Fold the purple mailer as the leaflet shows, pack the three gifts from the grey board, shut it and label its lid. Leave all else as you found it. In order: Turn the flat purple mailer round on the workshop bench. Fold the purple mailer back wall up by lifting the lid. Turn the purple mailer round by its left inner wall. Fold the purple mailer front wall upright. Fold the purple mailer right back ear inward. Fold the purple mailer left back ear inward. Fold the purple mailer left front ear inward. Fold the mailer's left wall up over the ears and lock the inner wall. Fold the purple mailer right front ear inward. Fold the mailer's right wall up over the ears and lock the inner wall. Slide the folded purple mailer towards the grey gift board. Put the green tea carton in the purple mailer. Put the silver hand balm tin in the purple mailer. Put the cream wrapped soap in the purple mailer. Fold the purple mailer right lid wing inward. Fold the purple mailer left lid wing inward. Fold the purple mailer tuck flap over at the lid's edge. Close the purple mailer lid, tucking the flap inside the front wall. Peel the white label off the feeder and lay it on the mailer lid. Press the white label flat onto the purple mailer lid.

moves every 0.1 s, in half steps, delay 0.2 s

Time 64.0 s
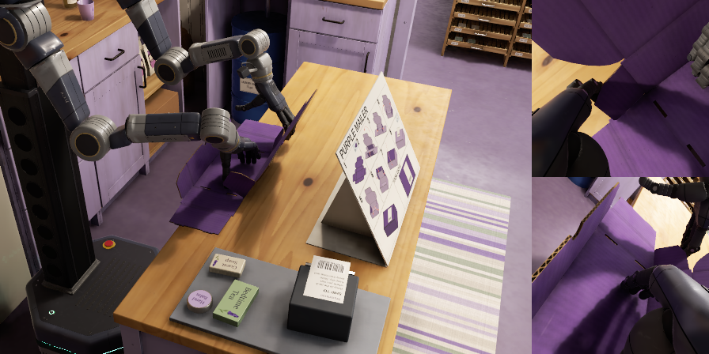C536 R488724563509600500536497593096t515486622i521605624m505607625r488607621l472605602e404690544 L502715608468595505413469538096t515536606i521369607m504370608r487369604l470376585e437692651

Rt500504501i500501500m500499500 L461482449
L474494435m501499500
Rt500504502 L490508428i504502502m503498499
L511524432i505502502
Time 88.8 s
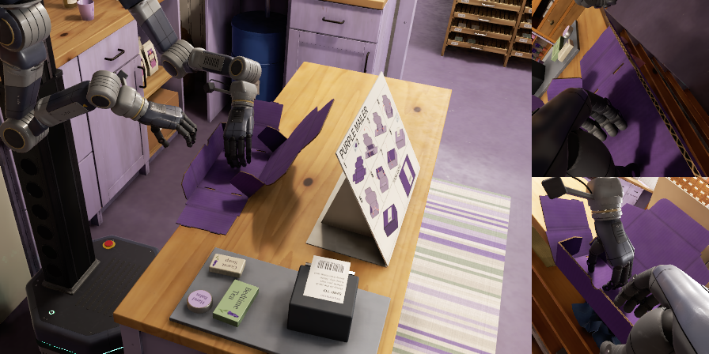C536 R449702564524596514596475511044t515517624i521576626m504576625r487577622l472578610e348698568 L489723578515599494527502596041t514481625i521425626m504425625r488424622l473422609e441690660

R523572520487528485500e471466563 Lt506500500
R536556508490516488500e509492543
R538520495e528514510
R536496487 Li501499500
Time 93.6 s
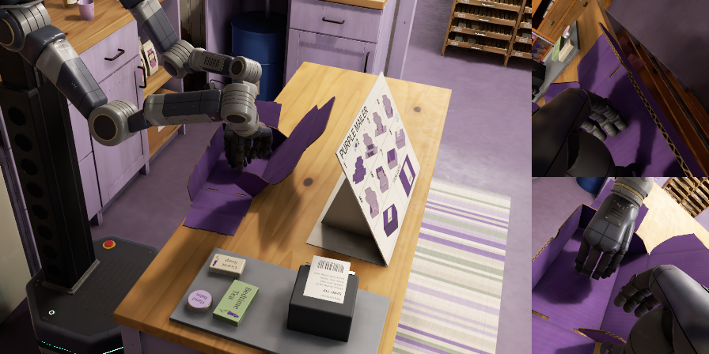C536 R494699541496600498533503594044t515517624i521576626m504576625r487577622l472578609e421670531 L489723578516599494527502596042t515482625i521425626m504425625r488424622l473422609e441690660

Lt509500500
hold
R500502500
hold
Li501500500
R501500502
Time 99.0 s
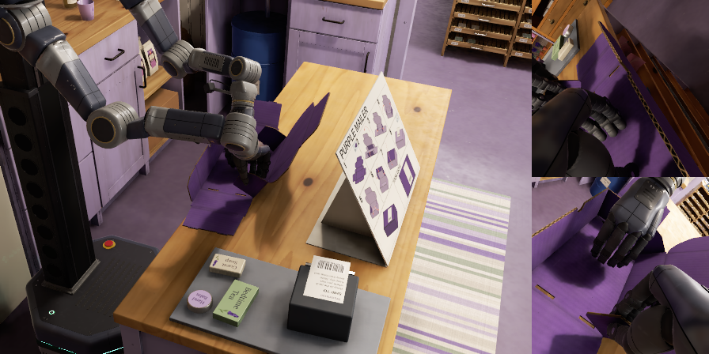C536 R495712540509600501518497598000t515539624i520551626m504551625r488551622l472549610e417675532 L489724578516599494526502597041t514481624i520424625m504426625r488424622l473422609e440690660

R478514505491500463500 Lt502496500i501502500
R478516503491500465500 Lt502497500
R480514502492502467500 Lm500499500
R488510502494502479500
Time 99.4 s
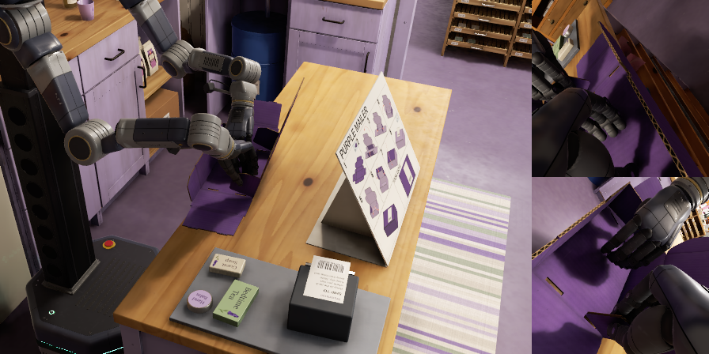C536 R491714541537593495518498598000t515539624i520551626m504551625r488551622l472549610e402688536 L489724578516599494526502597041t514481624i520424625m504426625r488424622l473422609e440690660

hold
Lt501496500
Lt501495500m500501500
L494516502
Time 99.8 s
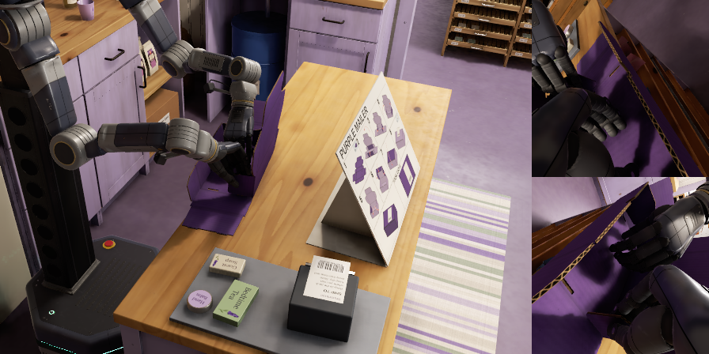C536 R489716541551585491518500598000t515539624i520551626m504551625r488551622l472549610e393694541 L489724578516599494526502597041t514481624i520424625m504425625r488424622l473422609e440690660

L492486502
L492448502501500502500
L499402509498494499500t501504500i500499500m500498500
L502384520496488495500
L505412524498486494500m500499500
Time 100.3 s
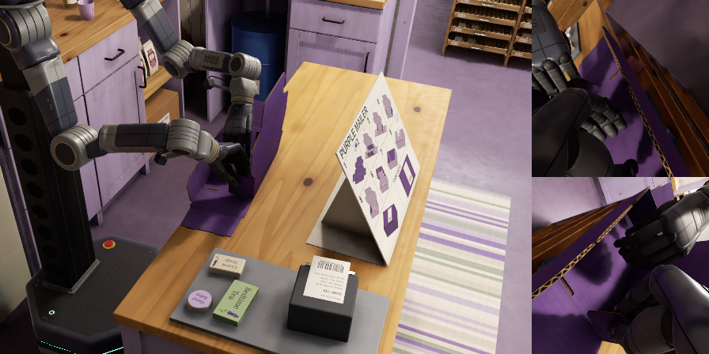C536 R489716541551586491518500598000t516539624i520551626m504551625r488549622l472549610e393694540 L488719578515599495526501597036t514477624i521426625m504426625r488424622l473422609e441690660

Ri499480491 L503462516
hold
hold
L504474513499492498500
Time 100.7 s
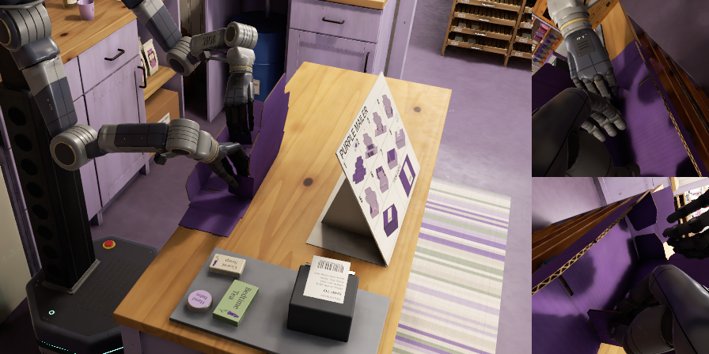C536 R489716541551586491518500598000t516539624i520552626m504550625r488548621l472549610e393694541 L489701582518598494518502598042t515482624i521425625m504425625r488424622l473422609e444688661

R496500501 L508452533496484499500
L507458565490484509500
L506474594482486524500
L500482617476488537500
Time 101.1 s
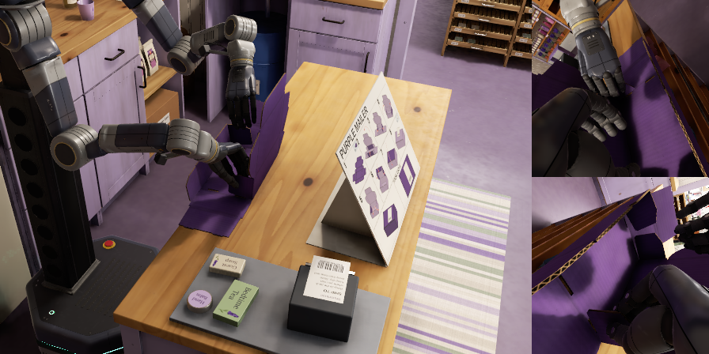C536 R489716541551586491518500598000t516539624i521552626m504550625r488548621l472549610e393694541 L490696585519598494512504599042t515482624i521424625m504425625r488424622l473422609e445687662

L496488631469488541500
L495498633466486538500
L492508630463482530500
L490530624460472519500
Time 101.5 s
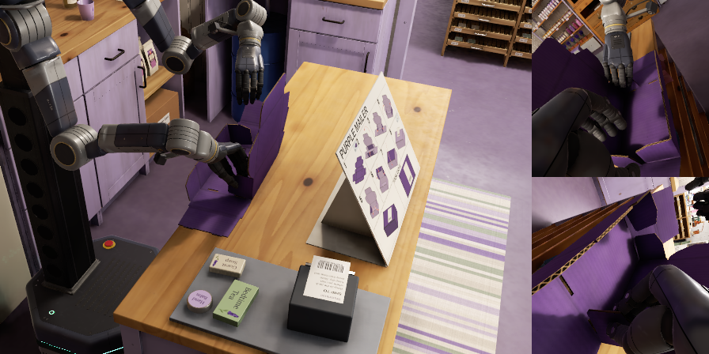C536 R489716541551586491518500598000t517539624i521552626m504550625r488548621l472549610e392694541 L490691609497597477499523597042t515482624i521424625m504425625r488424622l473422609e437691670

Rt501528487r500497498 L491554614459466508500
L492570576466470504500
L495576531475480501500
L496580489484488501500
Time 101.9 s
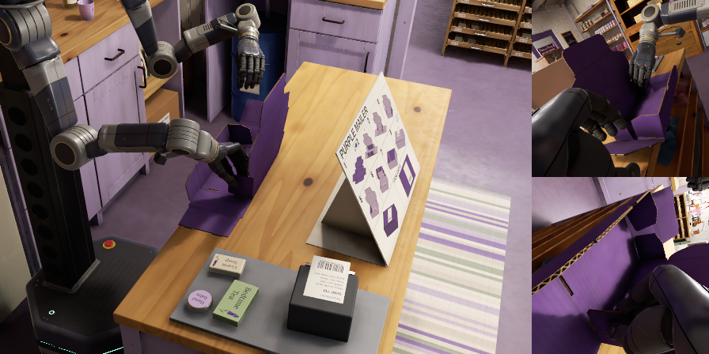C536 R489716541551586491518500598000t516539624i521552626m504550625r488548621l472549610e392694541 L488697635491584447475550583042t515482624i521424625m504425625r488424622l473422609e422697671

L497576463490492501500
L498546471
L497514490
hold
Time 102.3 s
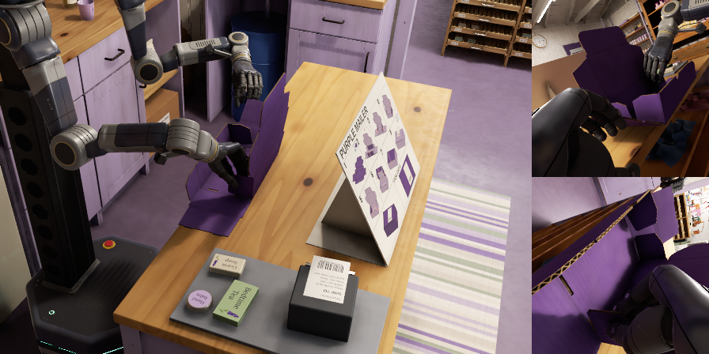C536 R489716541551586491518500598000t516539624i521552626m504550625r488548621l472549610e393694541 L488714635497575434466561571042t515482624i521424625m504425625r488424622l473422609e412700666

hold
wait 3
R496500499
hold
hold
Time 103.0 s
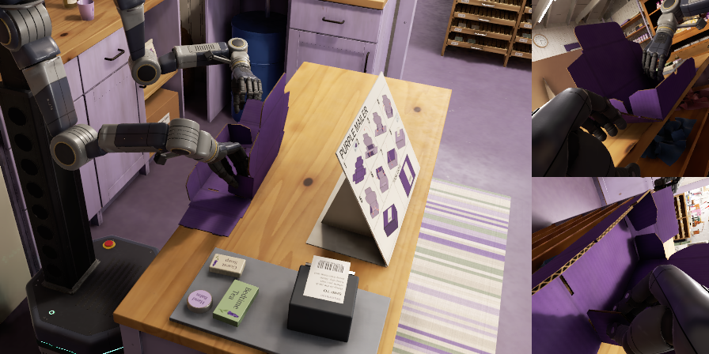C536 R489716541551586491518500598000t516539624i521552626m504550625r488548621l472549610e393694541 L488716634497575434466561571042t515482624i521424625m504425625r488424622l473422609e411700666

hold
L530502497499504498500
L556500491499510498500
Ri498479490r500498499 L535474471500510500500
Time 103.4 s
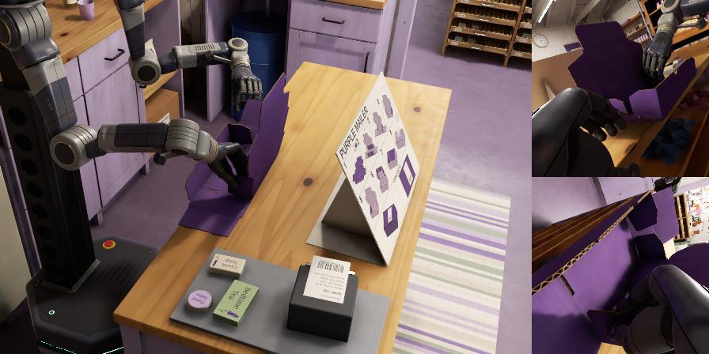C536 R488716541551586491518500598000t516539624i521552626m504550625r488548621l472549610e392694541 L489716634497575434466561571042t515482624i521424625m504425625r488424622l473422609e411700666

L500450446
L483440430
R496498499 L482442426499502498500t500500501i500500501
L492462431498506492500
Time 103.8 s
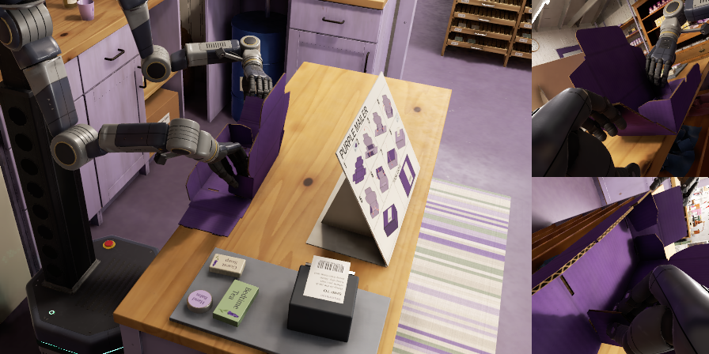C536 R489716541551586490518500598000t516539624i521551626m504550625r487548621l472549610e392694541 L495709625494575434470561573042t515482624i521424625m504425625r488424622l473422609e419698668

L502486439497508484500e511498501
L508496445496514472500
L513498452497522461500
L514498456495524456500
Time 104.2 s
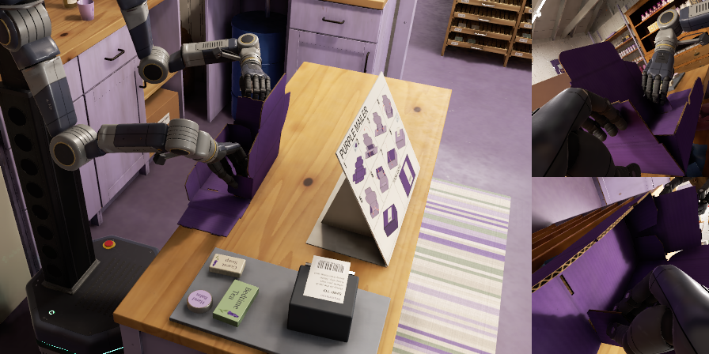C536 R488716541551586491519500598000t516539624i521551626m504550625r487548621l472549610e392694541 L494702610497575434480564574042t515482625i521425626m504425625r488424622l473422609e419699667

L514500458495522456500
Rt500528486r501498499 L513500460495516462500i501499500
L513504460494508468500
L512516463492496475500
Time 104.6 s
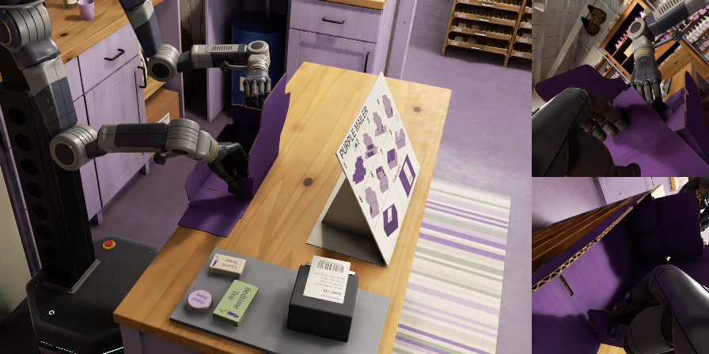C536 R488716541551586490519500598000t516539624i520551626m504550625r487548621l472549610e392694541 L498702601509572431514568572041t515482625i521427625m504425625r488424622l473422609e426697667

L507528469493488483500i500496500
L503522482496490493500
L500508494
hold
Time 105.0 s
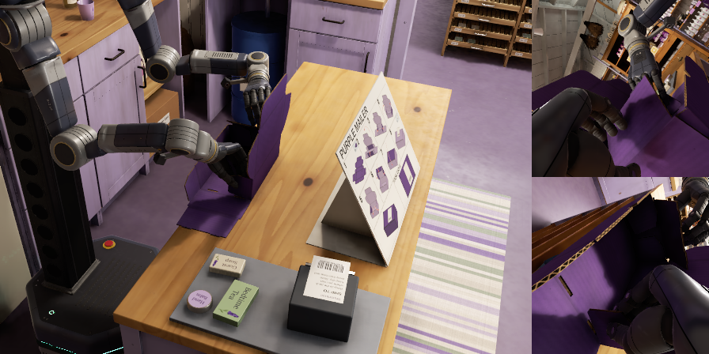C536 R488716541551586490519500598000t516539624i520552626m504550625r488547621l472549610e392694541 L501706593522566428523568569042t515482625i521425625m504425625r488424622l473422609e426697664

hold
Rt500528487r499500500
L499502498503498497500i499500501
L503506491511496488500
Rm501496498r501498499 L507508483519494482500
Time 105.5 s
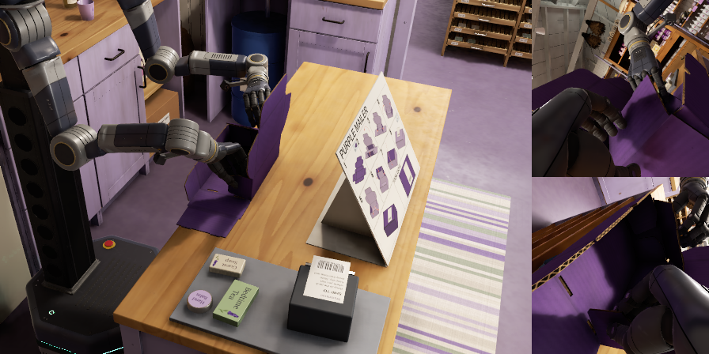C536 R488716541551586490519500598000t516539624i520552626m504550625r487547621l472549610e392694541 L501706593523565428523568569043t515482625i521423625m504425625r488424622l473422609e426697664

L505512484521494479500i500502500
L502514485521494479500
L500514487523492478500
L499514490523492480500i501503499
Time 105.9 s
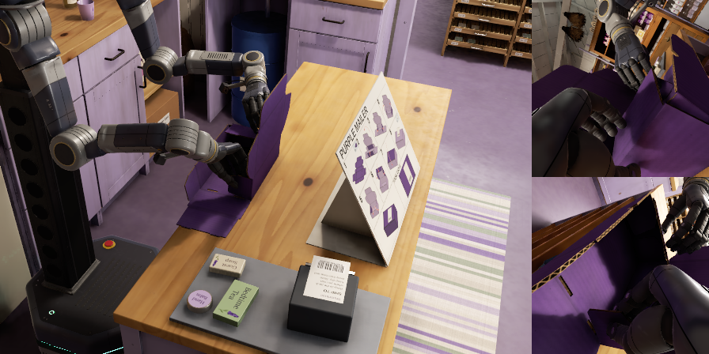C536 R488716541551586491519500598000t516539624i520552626m504550625r488547620l472549610e392694541 L503708590535570438528555579043t515482625i520423626m504425625r488424622l473422609e425697664

L500516494523494480500
L499516496519496482500
Li501503500
L498504501503498497500
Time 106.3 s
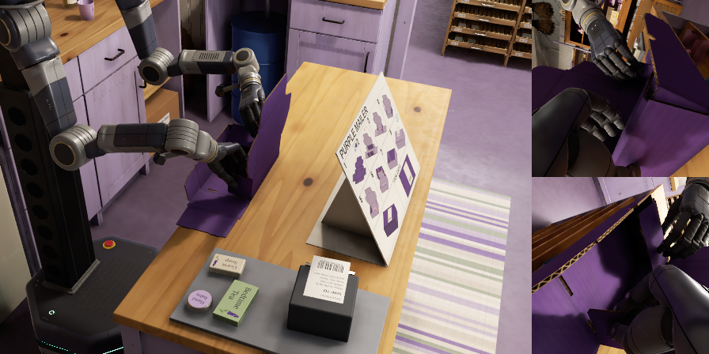C536 R488716541551586491519500598000t516539624i520552626m504550625r488547620l472549610e392694541 L504711589549573452531536588042t515482625i521424625m504425625r488424622l473422609e422698663

hold
L498502501
hold
L500504500502500499500t500494499i500500501m500505500r500505500l500505500
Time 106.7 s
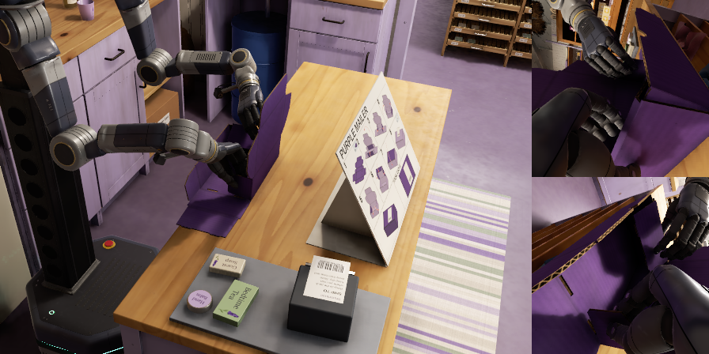C536 R488716541551586491519500598000t516539624i520552626m504550625r488547620l472549610e392694541 L504712589552573455531533589042t515482625i521425625m504425625r488424622l473422609e421699663

L500508500508498491500i500499500
L501512502512498486500t500498500m500505500r500505500l500505500
L500516500516498485500t500501500m500505500r500505500l500505500
L502516499519498486500m500505500r500505500l500505500
L502516501519498488500t500498500i500501500m499500500r500501500l500502500
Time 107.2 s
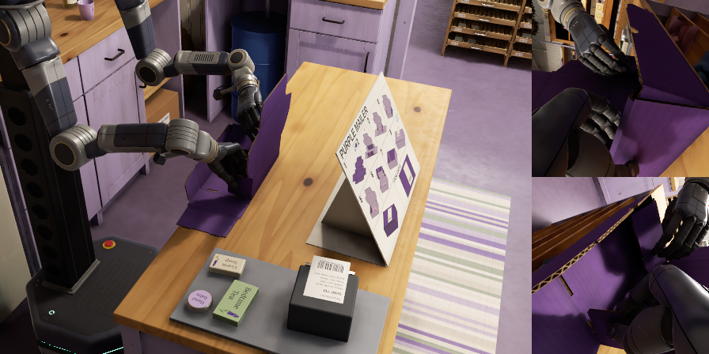C536 R488716541551586491519500598000t516539624i520552626m504550625r488547620l472549610e392694541 L505713589556572459532526591037t515478624i521423625m504430625r488429622l473427609e419699663

L501516504520498490500t501492499i500503500m500501500
L502516506522500491500m500501499l500499500
L502516506521500494500i500504500
Rt499527487m500496498 L502514508i500505500m501503499
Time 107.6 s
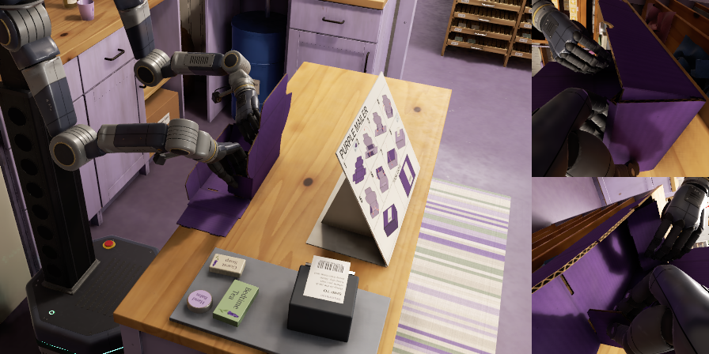C536 R488716541551586491518500598000t516539624i520552626m504550625r488547621l472549610e392694541 L505716589564571470533510594035t515477624i521423625m503431625r488432622l473431609e419699662

L503512510t501495499
L504512513i501506499m501504499
L504512513504500505500
L504518511505500511500t501494499i501506499
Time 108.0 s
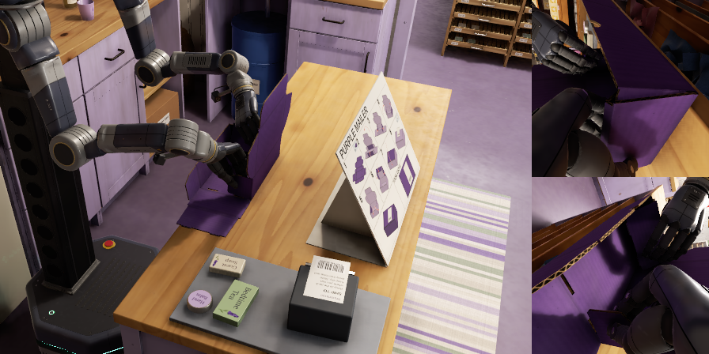C536 R488716541551586491518500598000t516539624i520552626m504550625r488548621l472549610e392694541 L506716589567570475534501594033t515475624i520423625m503430625r488432622l473430609e420699662

L503522510509498516500t501494499i501507500m501505499
L502526508510498518500t501493499
L502532508510500518500t501491498m501505500
L503536510510500520500t502489497i501507499m501505499
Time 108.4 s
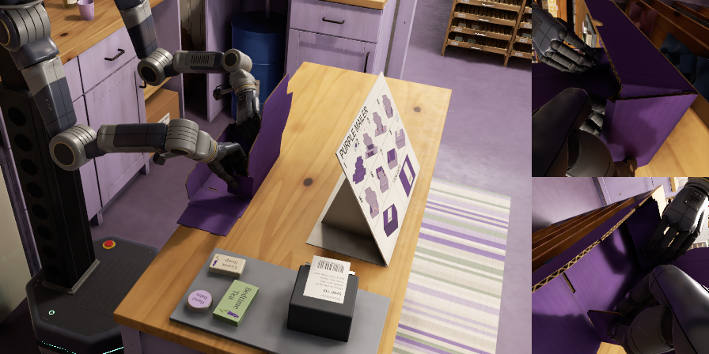C536 R488716541551586491518500598000t515539624i520551626m504550625r487549621l472549610e392694541 L506717590563574477534501594032t515473624i520424625m503430625r488432622l473430609e422698662

L503536510510498518500t502488497i501508499m501506499
L503534510508498512500t503487497i501510499m501508498
L501532510t503486497i501510499
hold
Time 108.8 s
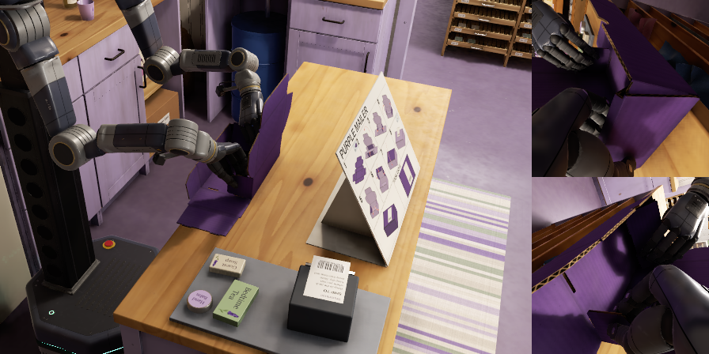C536 R488716541551586491518500598000t515539624i520551626m504551625r487549621l472549610e393694541 L506718590554581479533502594033t513473623i520423625m503427625r488432622l473430609e428696662

Lt503484496i501511499m501510498
hold
Lt504482495i501513498
hold
Lt504480494i501514498m502511498
hold
Lt504478493i502515498m502511497
Rr501496498
Lt505476492i501516497m501512497
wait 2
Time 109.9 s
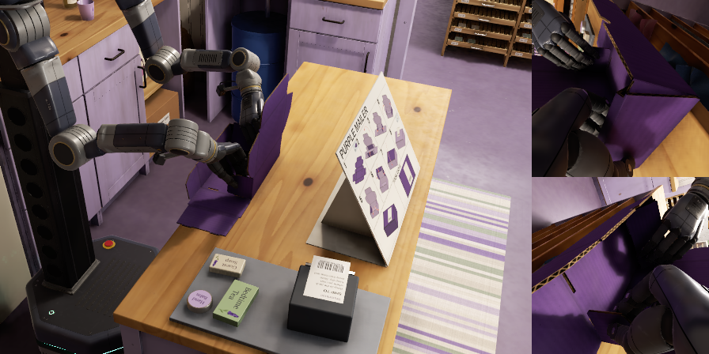C536 R488716541551586491518500598000t515539624i520551626m504551625r488549621l472549610e393694541 L506719590553582479533503594032t513472623i519423625m502427625r488432622l473430609e428696662

L500530508507500504500
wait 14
Rt501526487r501495498
hold
hold
hold
hold
hold
L500514506503500489500t504480494i502514499m502511498
L500500506496502474500t504484495i502512499m502510498
L498498507492500467500t503487496i502511499m501509498
R498500501 L497502505491498465500t501488497i501510499m500507498
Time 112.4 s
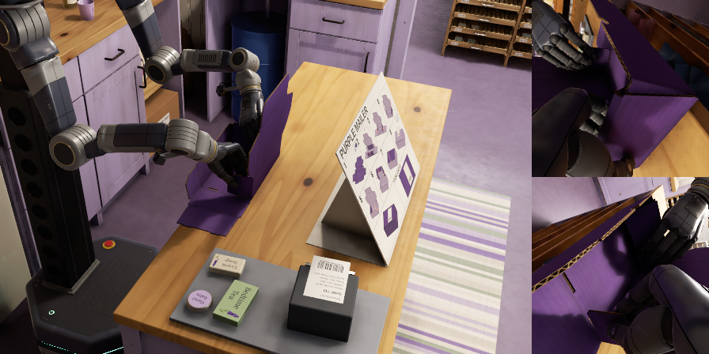C536 R488716541551586491518500598000t515539624i520551626m504550625r488548621l472549610e393694541 L506718590556580478534502594032t513472623i519423625m503427626r488432622l473430609e426697662

L495504506493498469500t499489497i500509499
L495506506492500475500t499490497m500504499
L499518504495500483500m501502499
L502530506t499491498
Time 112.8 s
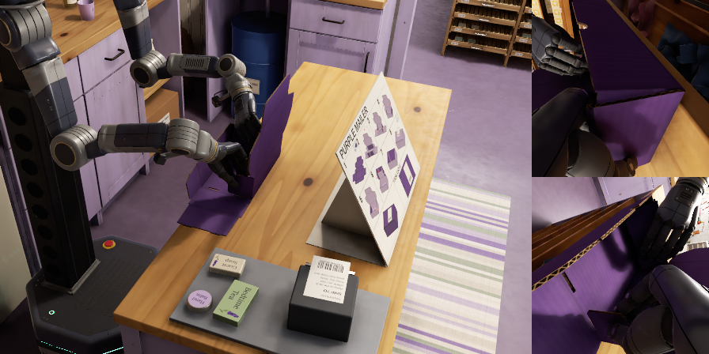C536 R488716541551586491518500598000t515539624i520551626m504550625r488548621l472549610e392694541 L506718590573562473535500594031t516473624i521423625m503430625r488432622l473430609e414700662

L499528504t500491498i500508499m501501500
L501528504t502492498i501507499m500504499
Rt501526488r501494497
L501526504501500498500
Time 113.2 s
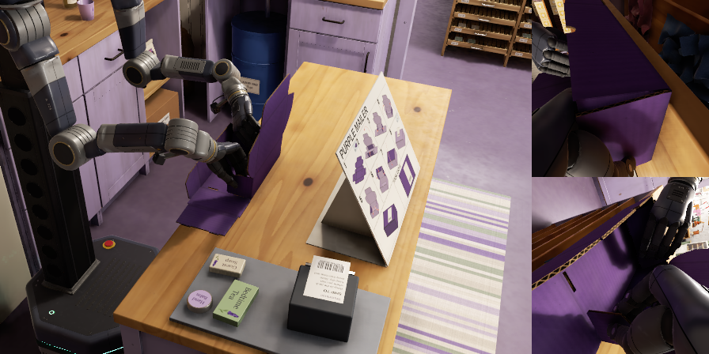C536 R488716541551586491518500598000t515539624i520551626m504550625r488548621l472549610e392694541 L506719590578556471534501594031t513473623i520423625m504430625r488432622l473430609e411701662

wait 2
Rt500514495i499490496m500498499r501497498
Rt500499500i500499500m500499500r501500500
Rt500499500i500502500m500502500r500502500l500502500
Rt500498500i500503500m500503500r500503500l500503500
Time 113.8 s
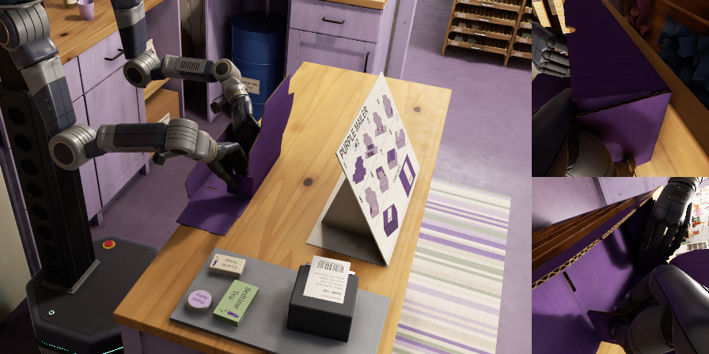C536 R488716541551586491518500598000t515538624i520551626m504551625r487548621l472549610e393694541 L506719590577556471535501594031t513473623i520423625m503430625r488432622l473430609e411701662

Rt500498500i500503500m500504500r499504500l499504500
Rt500494499i500512500m500510500r500507500l499512501
Rt500484499i500523498m500517500r500518501l500519500
Rt500477500i501527498m500519500r500520501l501522500
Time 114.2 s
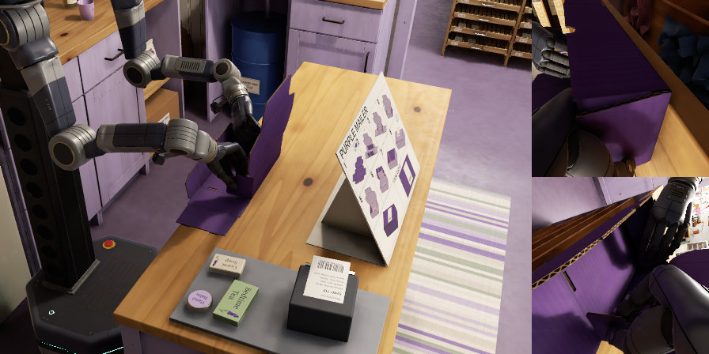C536 R488716541551586491518500598004t515534624i520551626m504554625r487552621l472552610e393694541 L506719590577556471535501594031t513473623i520423625m503430625r488432622l473430609e411701662

Rt500474501i501523500m500526500r500529500l501523500
Rt500478501i501523501m500527500r500523501l498526497
Rt500478499i500523500m500523501r500528500l500521495
Rt500474493i500526495m500526496r500525497l500521490
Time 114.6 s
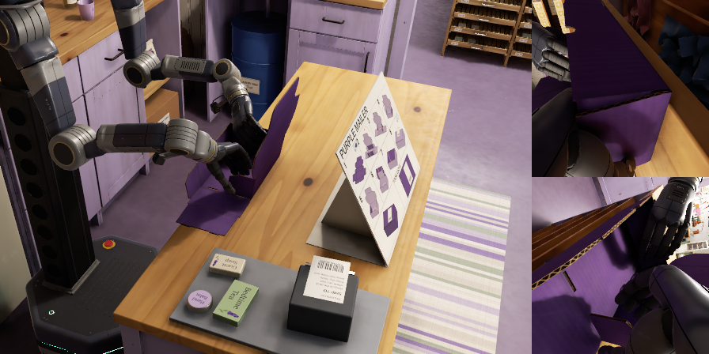C536 R488716541551586491518500598059t515508625i521582625m504581626r487580622l472582611e393694541 L506719590577556471535501594031t513473623i520423625m503430625r488432622l473430609e411701662

Rt500478492i500522492m500522493r500528490l500524484
Rt500481490i500519490m500521490l500520486
Rt500490494i500512492m500512493
Rt498495497m500507496r500506496l500505495
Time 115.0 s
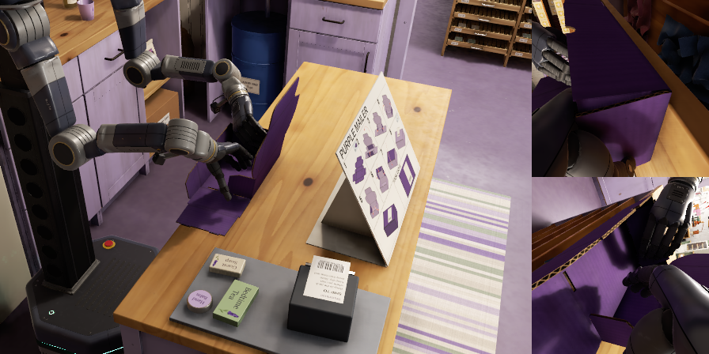C536 R488716541551586491518500598096t515479618i521613620m504613621r487614617l471610598e393694541 L506719590577556471535501594031t513473623i520423625m503430625r488432622l473430609e411701662

Rt500499498
Rt500500499
hold
hold
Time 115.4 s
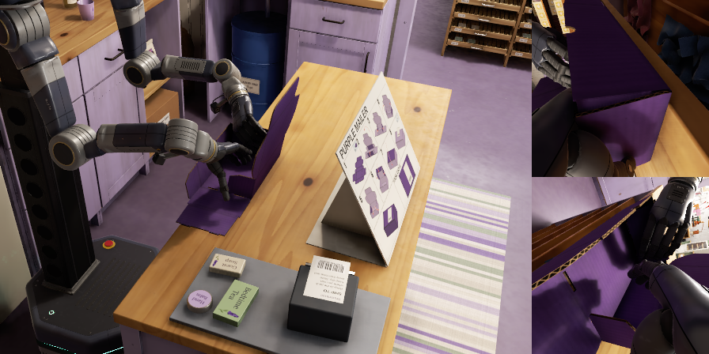C536 R488716541551586491518500598096t515472614i521622614m504622615r487623611l472616593e393694541 L506719590577556471535501594031t513473623i520423625m503430625r488432622l473430609e411701662

R492484502
R476456505
R467442508
R465444509
R473458508
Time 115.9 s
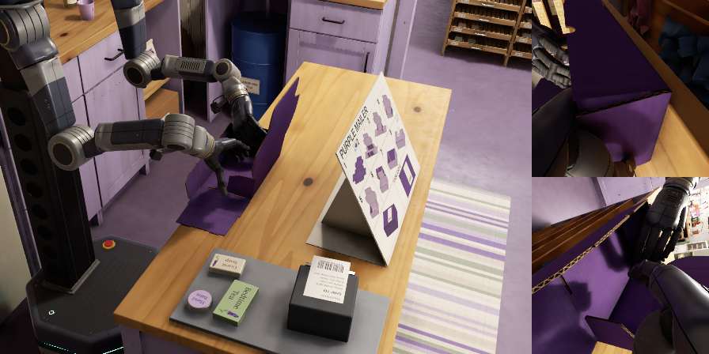C536 R485711541551586491518500598096t513472614i521622614m504623615r487623611l472616593e392695541 L506719590577556471535501594031t513473623i520423625m503430625r488432622l473430609e411701662

R485476507502504501500
R494486506505510503500
R495490506505516503500
R495492506507520502500
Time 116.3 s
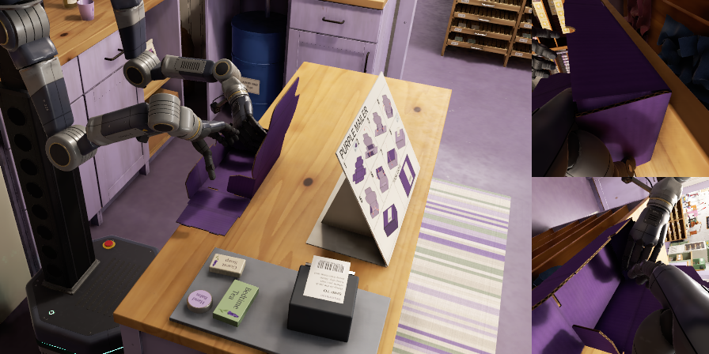C536 R479702543551586491520499598096t513472614i521622614m504623615r487623611l472616593e390695541 L506719590577556471535501594031t513473623i520423625m503430625r488432622l473430609e411701662

R495494506509524501500
R497494505509526501500
R499494504509524501500
R499496504509524501500
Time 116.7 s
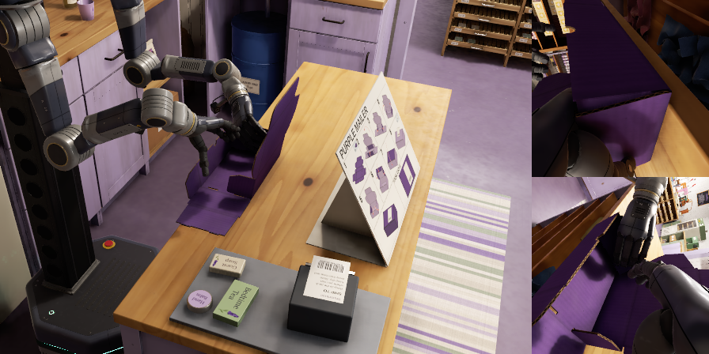C536 R478700543548587488534494594096t513472614i521622614m504623615r487623611l472616593e388697544 L506719590577556471535501594031t513473623i520423625m503430625r488432622l473430609e411701662

R499498502509526501500
R501498502509526501500
R501496504509526501500
R501498504511524501500
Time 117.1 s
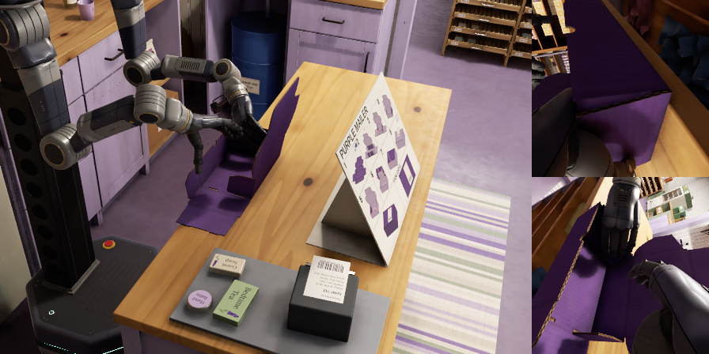C536 R477699544544589485552488585096t513472614i521622614m504623615r487623611l472616593e384698547 L506719590577556471535501594031t513473623i520423625m503430625r488432622l473430609e411701662

R501498502511524501500
R501498502509526503500
R501498502509526501500
R501500504509524501500
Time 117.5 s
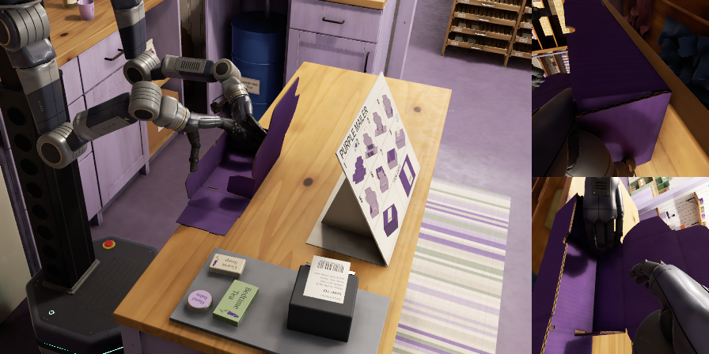C536 R476698544540590484568483572096t513472614i521622614m504623615r487623611l472616593e382699549 L506719590577556471535501594031t513473623i520423625m503430625r488432622l473430609e411701662

R501500504509524501500
R501500502509526501500
R501500502509526501500
R501500504509526503500
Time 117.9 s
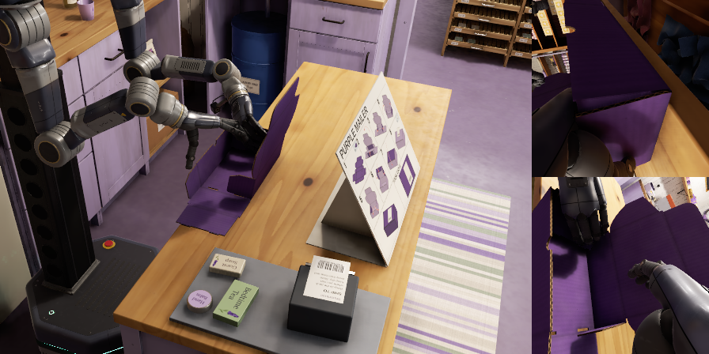C536 R476698544535592483580479556096t513472614i521622614m504623615r487623611l472616593e379700552 L506719590577556471535501594031t513473623i520423625m503430625r488432622l473430609e411701662

R503502503509526503500
R503502503509524501500
R501502504509524501500
R501504504509526501500
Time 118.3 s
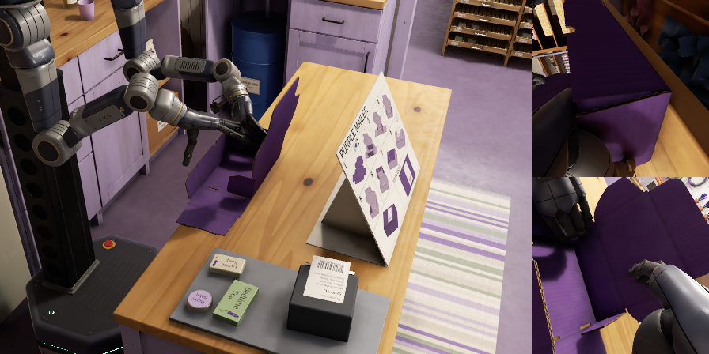C536 R476698545530594483590477536096t513472614i521622614m504623615r487623611l472616593e378700554 L506719590577556471535501594031t513473623i520423625m503430625r488432622l473430609e411701662

R503506503509526501500
R504506505509524501500
R504506505509524501500
R504506505509526501500
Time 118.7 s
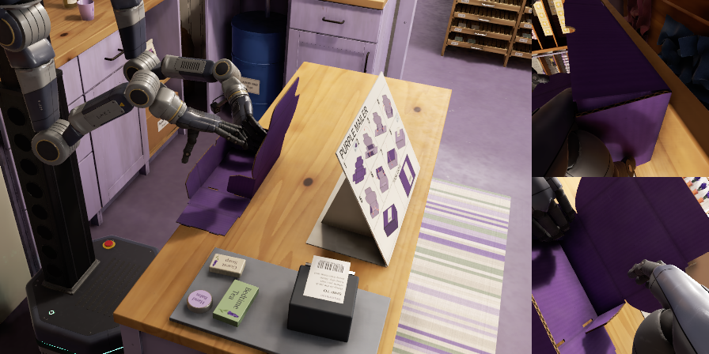C536 R476699545526595485596476516096t513472614i521622614m504623615r487623611l472616593e376701555 L506719590577556471535501594031t513473623i520423625m503430625r488432622l473430609e411701662

R504508505509526503500
R504510507509524503500
R504508507509524501500
R504508505509526501500
